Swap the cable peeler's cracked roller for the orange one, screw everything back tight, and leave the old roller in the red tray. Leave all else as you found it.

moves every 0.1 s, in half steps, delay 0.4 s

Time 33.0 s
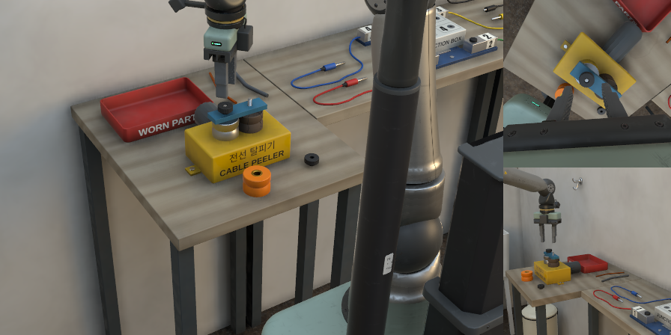C535 R488689577500600500533500594042e549610513

R498506500500500500460
R500502500500500500463
hold
hold
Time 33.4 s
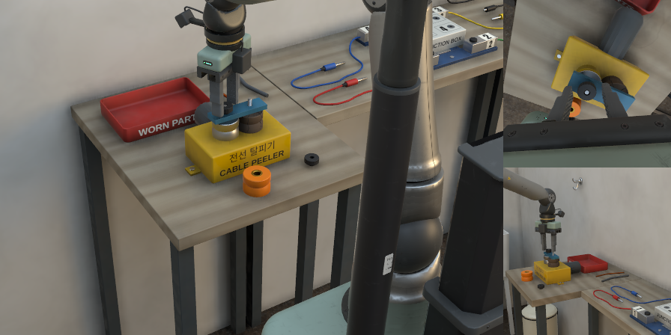C535 R488698577500600500548500588042e548611516

hold
R500500500500456500500
R500500500500410500500
R500500500500394500500
R500500500500394500500
R500500500500394500500
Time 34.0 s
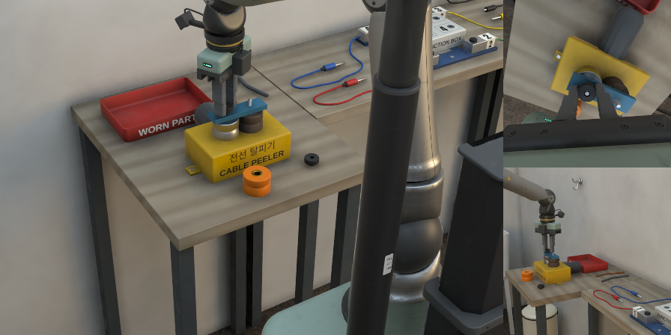C535 R488699577500600500549500587026e548611516

R500500500500394500500
R500500500500394500500
R500500500500394500500
R500500500500394500500
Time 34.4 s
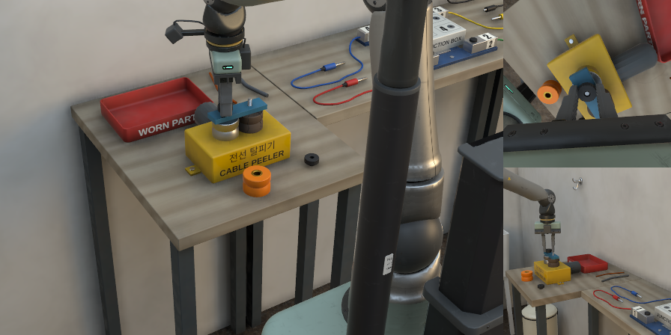C535 R488699577500600500477500597026e548611516

R500500500500394500500e508500508
R500500500500394500500
R500500500500394500500
R500500500500394500500
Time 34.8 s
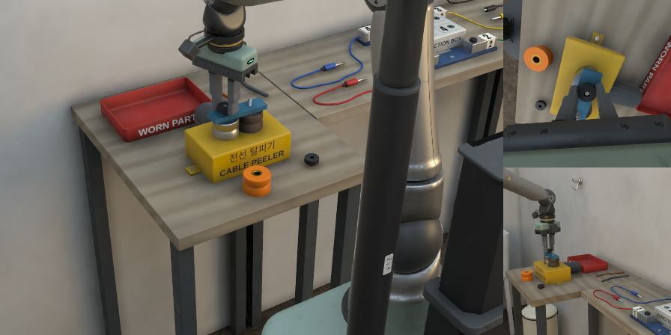C535 R488699577500600500409500542026e549611517

R500500500500394500500
R500500500500394500500
R500500500500394500500
R500500500500396500500
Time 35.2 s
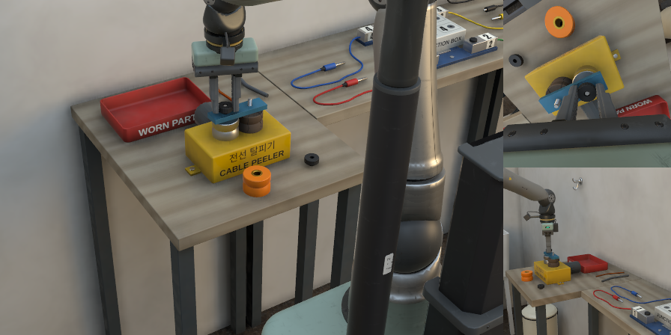C535 R488698577500600500404500472026e550611518

R500500500500394500500
R500500500500394500500e511502513
R500500500500394500500
R500500500500394500500
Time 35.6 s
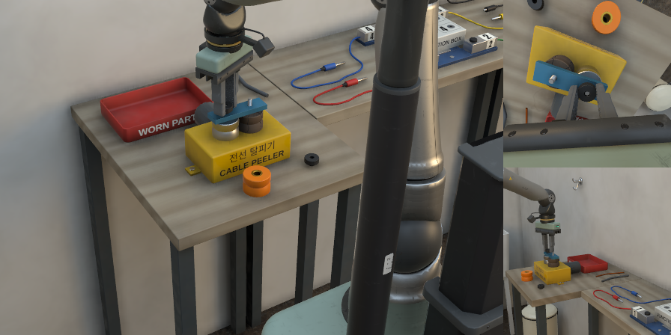C535 R488698577500600500454500411026e551611519

R500500500500394500500
R500500500500394500500
R500500500500394500500
R500500500500394500500
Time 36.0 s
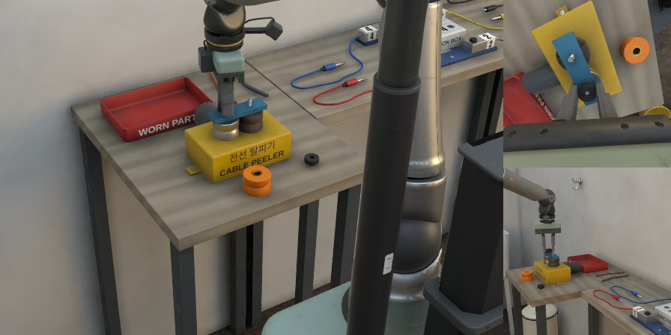C535 R488698577500600500532500405026e553611521

R500500500500394500500e518506521
R498500500500394500500
R498500500500394500500
R500500500500396500500
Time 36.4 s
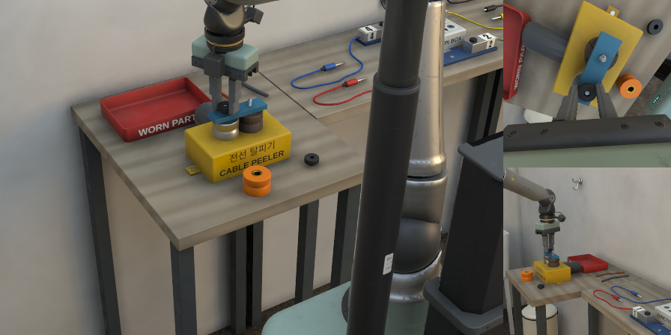C535 R488698577500600500591500458026e555612522

R500500500500402500500e537520550
R500500500500438500500
hold
hold
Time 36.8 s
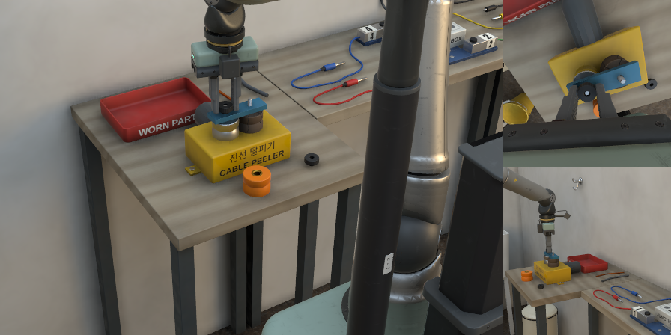C535 R488698577500600500593500537026e559613527

hold
R500500500500500500512
hold
hold
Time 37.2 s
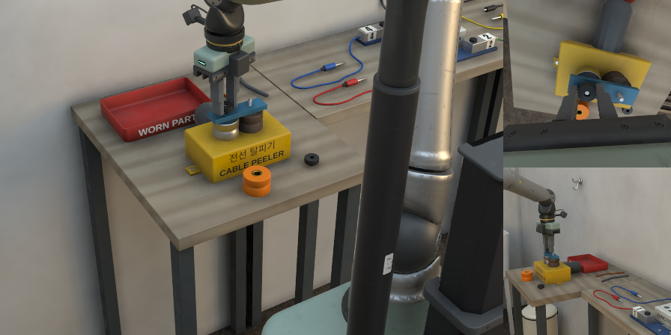C535 R488698577500600500566500575026e564616534

hold
R500500500500526500500e506506510
R500500500500570500500
R500502500498600500500
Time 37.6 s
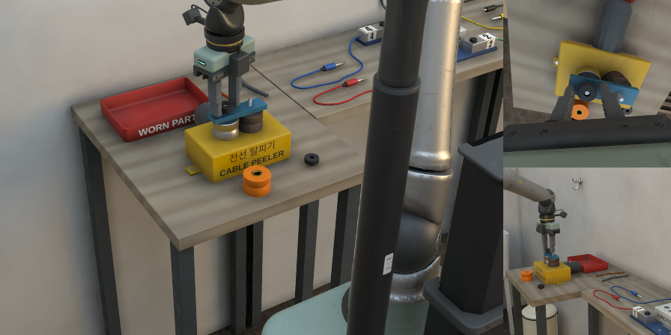C535 R488698577500600500566500575038e564616534

R499500498500608500500
R500500502500610500500
R500498500500610500500
R500500500500608500500
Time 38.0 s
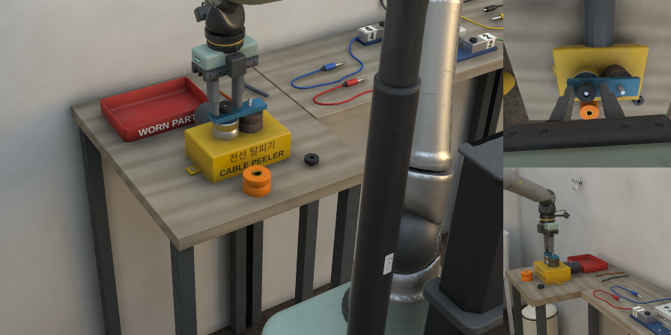C535 R488698577500600500588500548038e564616533

R500500500500608500500
R500500500500610500500
R500500500500610500500
R500500498500608500500
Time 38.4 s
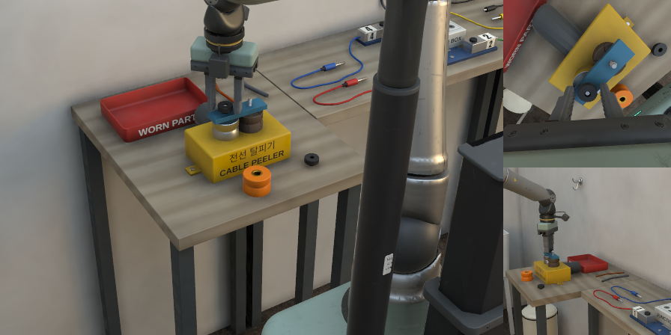C535 R488698577500600500594500467038e557613526

R500500500500608500500
R500500500500610500500
R500500500498610500500
R500500500498608500500
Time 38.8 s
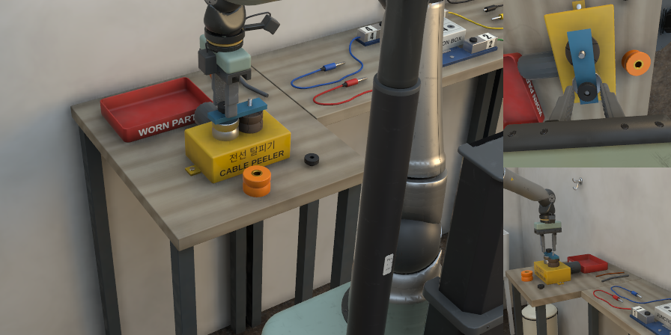C535 R488698577499600500539500408038e554612521

R500500500500610500500
R500500500500610500500
R500500500500608500500
R500500500500608500500
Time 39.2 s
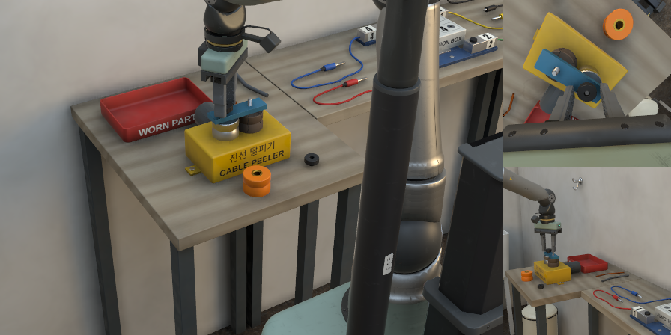C535 R488698577500600500458500409038e552611519

R500500500500610500500
R500500500500610500500
R500500500500608500500
R500500500500610500500e501500504
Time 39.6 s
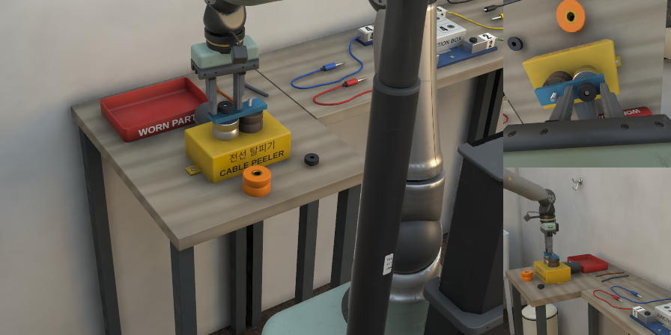C535 R488698577500600500404500471038e550611518

R500500500500610500500
R500500500500610500500
R498500500500610500500
R500500500500608502500
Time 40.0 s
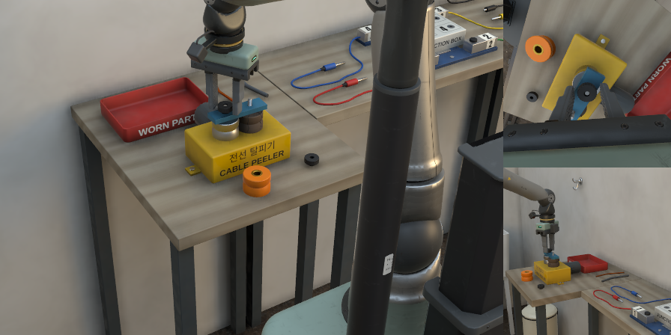C535 R488698577500600500414500551038e549611517

R500500500500608502500
R500500500500584500500
R500500502500540500500
R500500500500510500500
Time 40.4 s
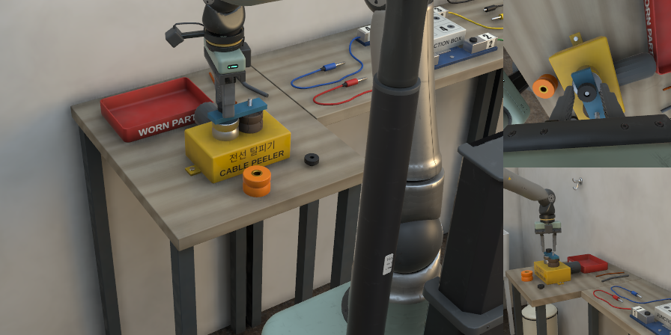C535 R488698577500600500481500598038e549611517

hold
R500500500500500500462
hold
hold
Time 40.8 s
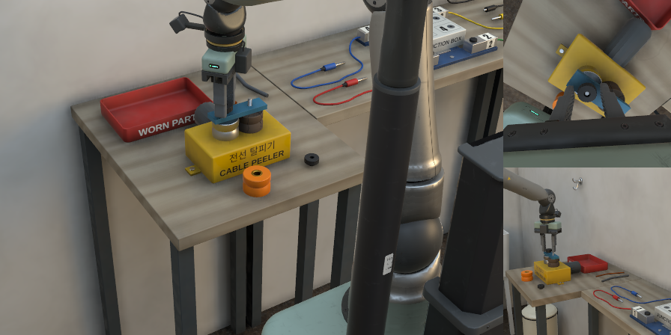C535 R488698577500600500530500596038e548611516

hold
hold
hold
hold
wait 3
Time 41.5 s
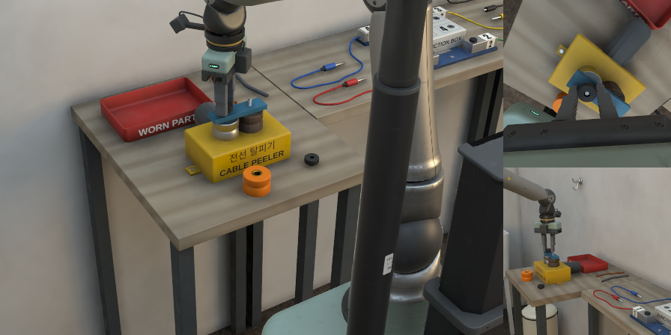C535 R488698577500600500530500595026e548611516

R500500500500454500500
R500500500500406500500
R500500500500392500500
R500500500500392500500
R500500500500390500500
R500500500500390500500
R500500500500390500500
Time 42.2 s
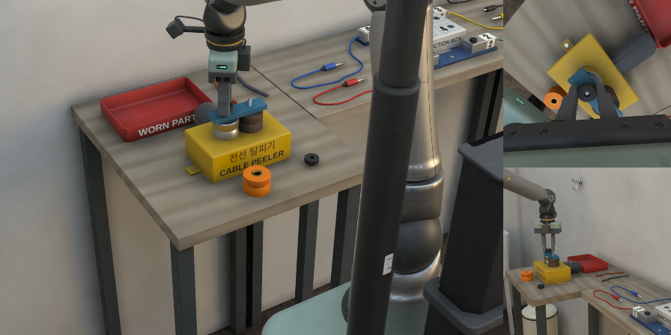C535 R488698577500600500495500600026e549611516

R500500500500390500500e508500508
R500500502500390500500
R500500502500390500500
R500500502502390500500
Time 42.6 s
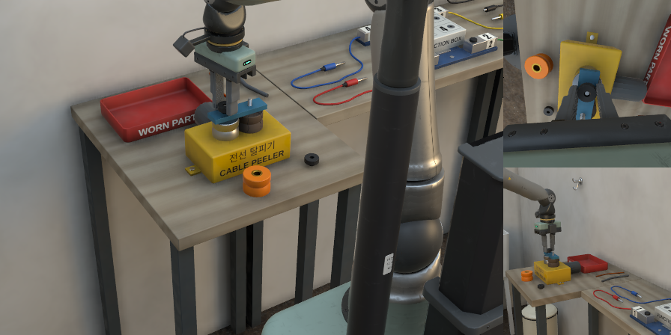C535 R488698577500600500423500564026e549611517

R500500502500392502500
R500500502500392502500
R498500501500390502500
R498500501500390502500
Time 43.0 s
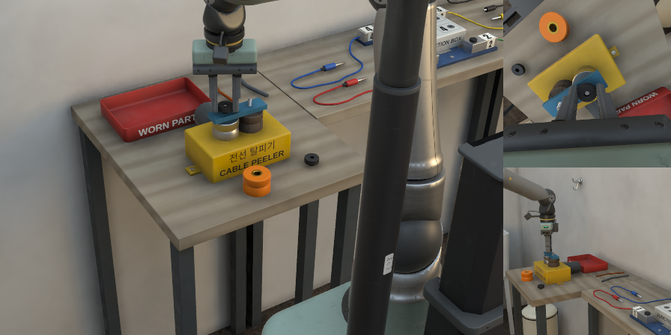C535 R488698577500600500401500485026e550611518

R498500500500390502500e510502509
R498500500500390502500
R498500500500392502500
R498500500500392502500
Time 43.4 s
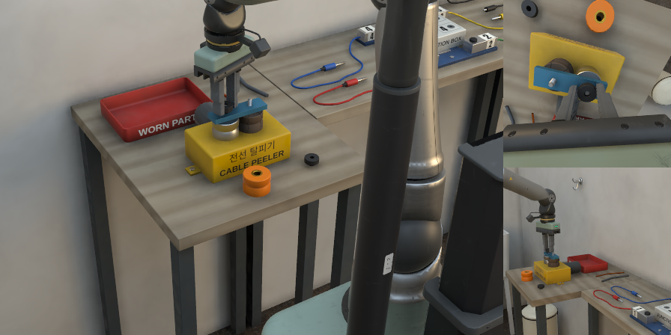C535 R488698577500600500445500417026e551611519

R498500500500390500500
R498500500500390500500e515504516
R498500500500390500500
R498500500500390502500
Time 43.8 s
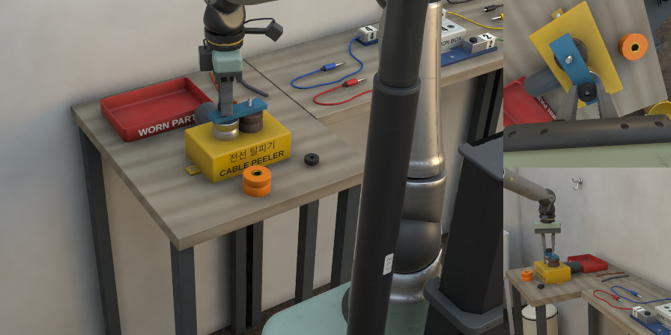C535 R488698577500600500525500403026e553612521

R498500500500390502500
R498500500500390500500e523508526
R498500500500390500500
R500500500500392500500
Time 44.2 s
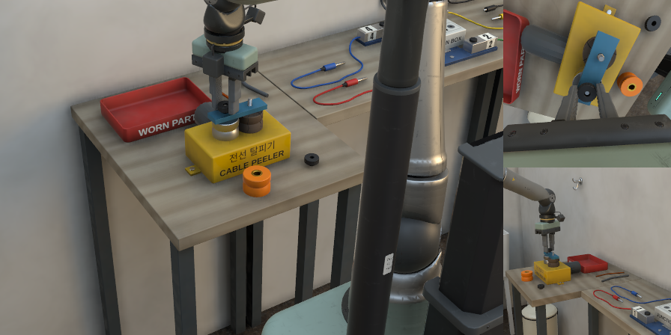C535 R488698577500600500593500463026e556612524

R500500498498400500500e542524557
R500500500500436500500
hold
hold
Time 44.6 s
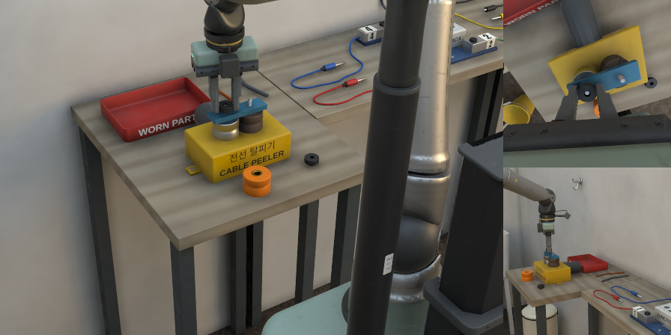C535 R488698577500600500593500536026e560614529

hold
R500500500500500500512
hold
hold
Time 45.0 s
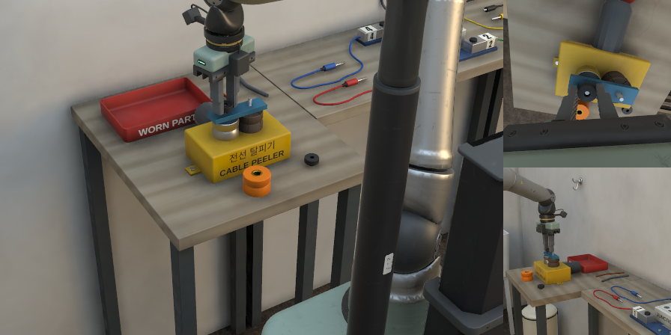C535 R488698577500600500566500575026e566617536

hold
R500500500500526500500
R500500500500570500500
R500500498500600500500
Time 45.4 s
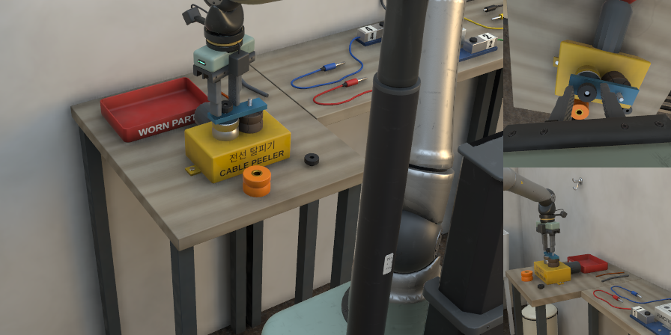C535 R488698577500600500566500575038e566617536

R500500500500608500500
R500500500500608500500
R500500500500610500500
R498500500500610500500
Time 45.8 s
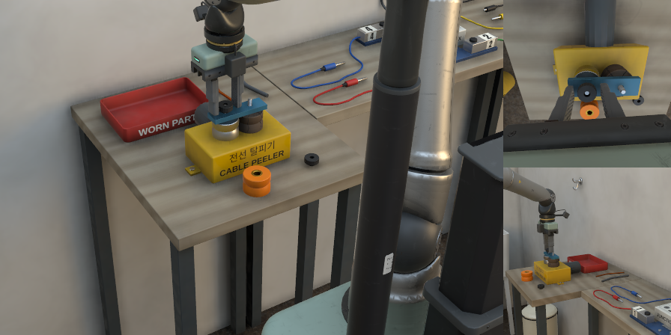C535 R488698577500600500588500548038e563616533

R498500500500610500500
R500500500500608500500
R502498500500608500500
R500500500500610500500
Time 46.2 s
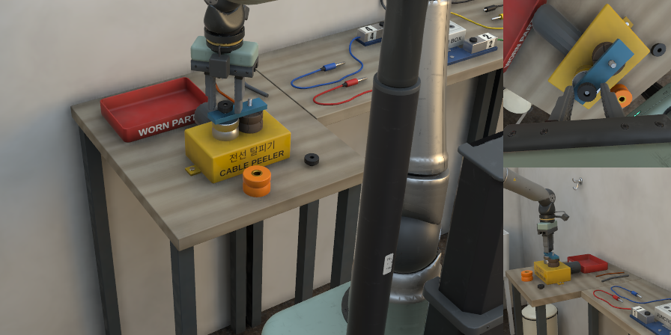C535 R488698577500600500594500467038e557613525

R500500500500610500500e495500495
R500500500500608500500
R502500500500608500500
R498500500500610500500
